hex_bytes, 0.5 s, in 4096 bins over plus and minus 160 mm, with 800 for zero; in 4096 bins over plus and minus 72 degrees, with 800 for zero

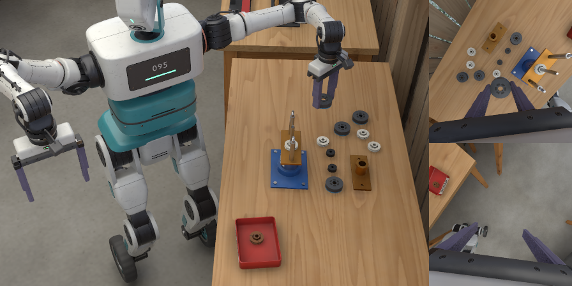R -404 1108 984, 0 100 0, -89 0 -45, 128. L 320 1278 1481, 1 100 0, -76 1 -65, 55. Camera 2301, -2 70 71, 100 2 0

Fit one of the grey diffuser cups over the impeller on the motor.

800800800800800800000895D5D654800800800A69
